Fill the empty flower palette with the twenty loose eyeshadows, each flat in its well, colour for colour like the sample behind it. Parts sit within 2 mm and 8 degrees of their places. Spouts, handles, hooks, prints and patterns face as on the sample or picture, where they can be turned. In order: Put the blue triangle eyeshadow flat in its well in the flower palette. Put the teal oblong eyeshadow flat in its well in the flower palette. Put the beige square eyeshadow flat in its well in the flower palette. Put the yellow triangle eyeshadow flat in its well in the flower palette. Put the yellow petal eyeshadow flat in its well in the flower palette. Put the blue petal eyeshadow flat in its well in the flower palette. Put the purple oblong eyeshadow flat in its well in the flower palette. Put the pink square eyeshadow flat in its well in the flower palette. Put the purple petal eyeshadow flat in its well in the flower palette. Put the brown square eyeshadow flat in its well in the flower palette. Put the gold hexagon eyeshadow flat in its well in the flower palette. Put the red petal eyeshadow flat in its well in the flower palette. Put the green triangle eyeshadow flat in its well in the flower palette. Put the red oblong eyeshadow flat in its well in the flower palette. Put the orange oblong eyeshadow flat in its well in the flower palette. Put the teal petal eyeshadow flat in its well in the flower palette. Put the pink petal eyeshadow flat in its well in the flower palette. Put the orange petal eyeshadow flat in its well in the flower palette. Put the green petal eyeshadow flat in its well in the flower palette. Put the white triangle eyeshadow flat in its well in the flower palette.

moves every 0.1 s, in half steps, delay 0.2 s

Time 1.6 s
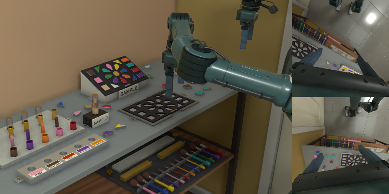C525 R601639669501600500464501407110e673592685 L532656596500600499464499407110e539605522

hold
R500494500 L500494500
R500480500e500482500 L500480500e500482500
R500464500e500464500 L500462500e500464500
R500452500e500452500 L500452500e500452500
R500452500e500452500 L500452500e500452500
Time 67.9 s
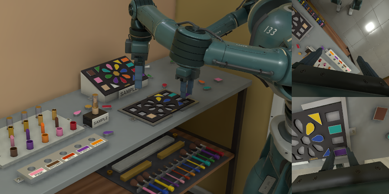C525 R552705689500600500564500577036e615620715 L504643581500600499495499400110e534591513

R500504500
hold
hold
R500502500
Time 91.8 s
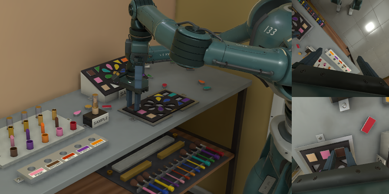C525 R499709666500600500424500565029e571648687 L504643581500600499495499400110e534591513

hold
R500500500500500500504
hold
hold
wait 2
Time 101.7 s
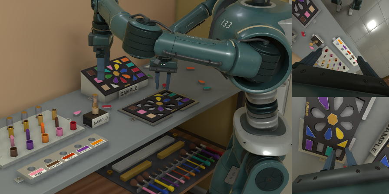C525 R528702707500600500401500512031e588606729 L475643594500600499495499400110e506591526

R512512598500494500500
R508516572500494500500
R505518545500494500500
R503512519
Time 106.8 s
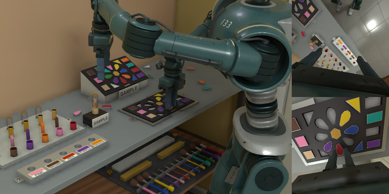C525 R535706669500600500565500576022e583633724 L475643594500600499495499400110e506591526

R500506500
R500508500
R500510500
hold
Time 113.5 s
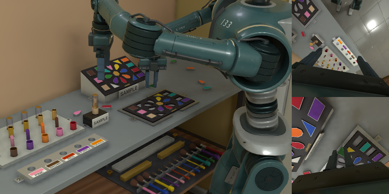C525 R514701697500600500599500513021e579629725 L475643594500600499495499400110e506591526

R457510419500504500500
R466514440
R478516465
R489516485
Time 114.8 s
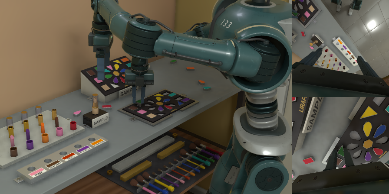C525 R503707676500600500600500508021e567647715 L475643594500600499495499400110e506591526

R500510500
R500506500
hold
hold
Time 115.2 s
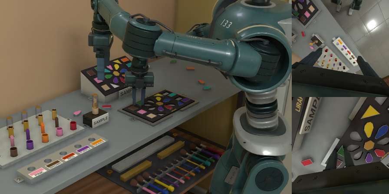C525 R504709676500600500600500508021e567647715 L475643594500600499495499400110e506591526

R500500500500500500504
hold
hold
hold
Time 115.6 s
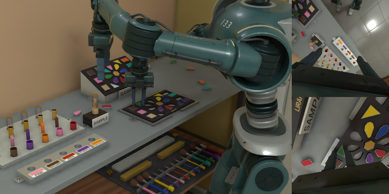C525 R504709676500600500600500508025e567647715 L475643594500600499495499400110e506591526

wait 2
R500492500
R496482499500500500521
R485476496500498500500
R467476493500494500500
R434480485500492500500
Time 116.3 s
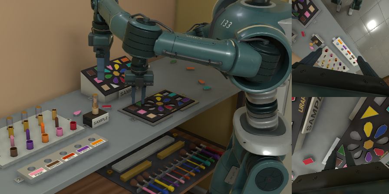C525 R502706676500600500600500508035e566647715 L475643594500600499495499400110e506591526

R406486480500490500500
R391496474500490500500
R393504475500490500500
R418512481502492500500
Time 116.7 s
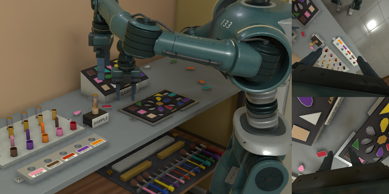C525 R485703672500600499599500515046e552650706 L475643594500600499495499400110e506591526

R449516489502494500500
R476512496
R492504500500498502500
hold
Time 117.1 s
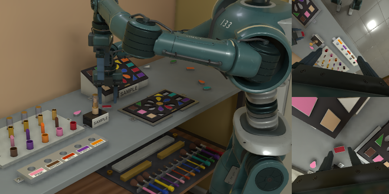C525 R472706669501600500598499519046e542650698 L475643594500600499495499400110e506591526

hold
R502516500
R502530499500500500497
R502526499
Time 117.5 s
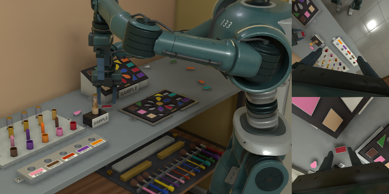C525 R473708670500600500598500520046e542651698 L475643594500600499495499400110e506591526

R500512500500500500497
hold
R500502500500500500497
R500500500
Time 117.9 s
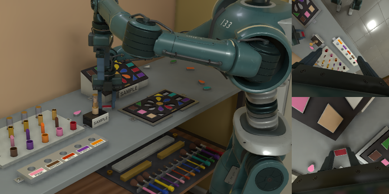C525 R473710669500600500598500520040e542652697 L475643594500600499495499400110e506591526

R500500500500500500497
hold
R500498500
R500484500
R502472500500498500500
R513468505500492500497
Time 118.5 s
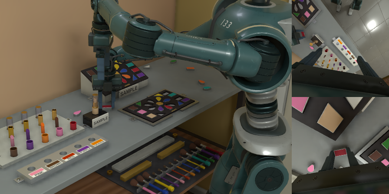C525 R473710669500600500598500520036e542651697 L475643594500600499495499400110e506591526

R530472512500486500500
R557478521500480500500
R583484530500478500500
R600492538500476500500
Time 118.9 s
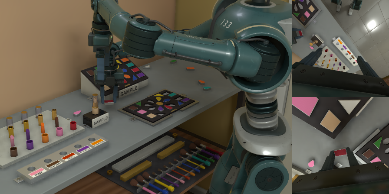C525 R477704671500600500596500526036e547649703 L475643594500600499495499400110e506591526

R605498540500474500500
R608500538500474500500
R610500539500476498500
R607500540500476498500
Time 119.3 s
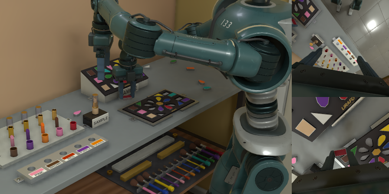C525 R498702678499600500590501543036e565642717 L475643594500600499495499400110e506591526

R607502540500476498500
R607502540500476500500
R606502538500476500500
R602504537500476500500
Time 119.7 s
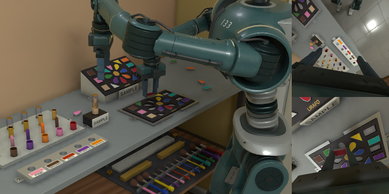C525 R523702687500600500580500560036e582623727 L475643594500600499495499400110e506591526

R592508534500476498500
R569510528500478498500
R543514517500482500500
R521516507498490500500
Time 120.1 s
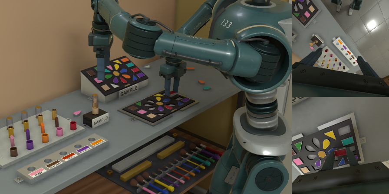C525 R541703693500600500570500572036e588600729 L475643594500600499495499400110e506591526

R508514502
R500508500
hold
hold
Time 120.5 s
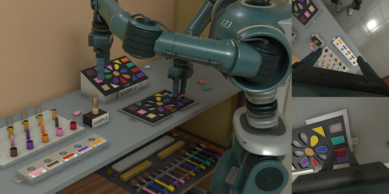C525 R545706695500600499565501576036e588599728 L475643594500600499495499400110e506591526

hold
R500502502
R500504502
R500508500
R500508500
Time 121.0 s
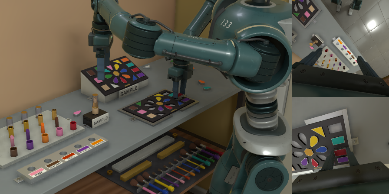C525 R545706695500600499565500576036e588600729 L475643594500600499495499400110e506591526

R500510500
R500510500
hold
hold
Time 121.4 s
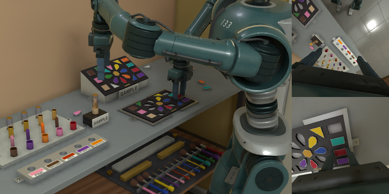C525 R545708695500600500565500576036e588602729 L475643594500600499495499400110e506591526

hold
R500500500500500500504
hold
hold
hold
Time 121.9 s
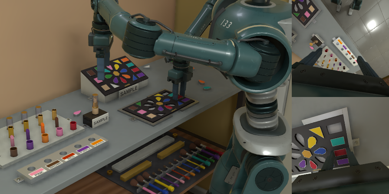C525 R545708695500600500565500576040e588602729 L475643594500600499495499400110e506591526

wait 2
R500492500
R501482502502498500490
R503476513502492500500
R507474531500486500500
R511478561500480500500
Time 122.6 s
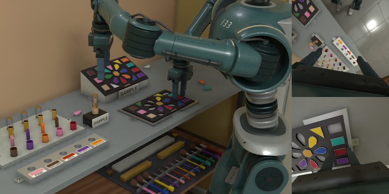C525 R545706695500600500564500577033e588598728 L475643594500600499495499400110e506591526

R519482587500476500500
R523490605500474500500
R522496613500474500500
R522500615500474500500e514478493
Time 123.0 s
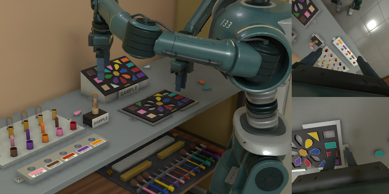C525 R548702709500600500552500585030e589584725 L475643594500600499495499400110e506591526

R522500615500474500500
R522500613500474500500
R523500611500472500500
R523500611500472500500
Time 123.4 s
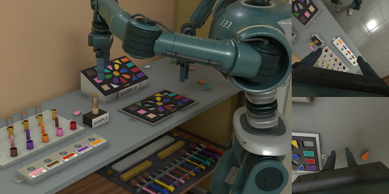C525 R553702733500600500536500593030e592583725 L475643594500600499495499400110e506591526

R522500613500474500500
R522500613500474500500
R522502613502472500500
R523506611502472500500
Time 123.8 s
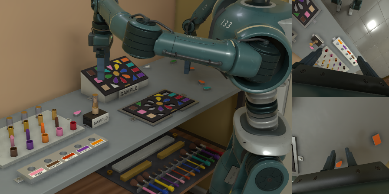C525 R559702760500600499516501599030e595590727 L475643594500600499495499400110e506591526

R522512601502474500500
R516516574502476500500
R509518546502480500500
R504510524
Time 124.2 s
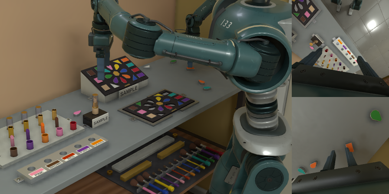C525 R563703778500600499500501600030e592602729 L475643594500600499495499400110e506591526

R502504509
hold
hold
R500516498
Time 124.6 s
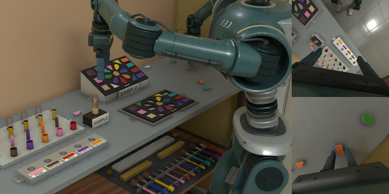C525 R564705783500600500493500600030e591605729 L475643594500600499495499400110e506591526

R501528496500500500497
R501524496
R500510500500500498497
hold
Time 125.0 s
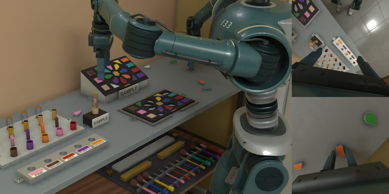C525 R564709782500600500493500600027e590608729 L475643594500600499495499400110e506591526

R498500500500500500497
hold
R500500500500500500497
hold
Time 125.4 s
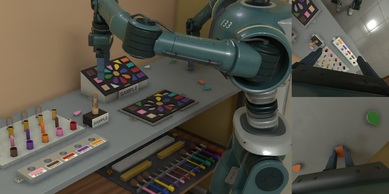C525 R564709782500600500493500600021e589608729 L475643594500600499495499400110e506591526

hold
R500486500
R500472498500498500500
R497468489500492500500
R489474472500484500500
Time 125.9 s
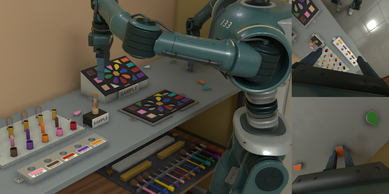C525 R564707782500600500493500600021e590606729 L475643594500600499495499400110e506591526

R478480449500480500497
R469486426500476500500
R464494408500474500500
R459498403500474500500
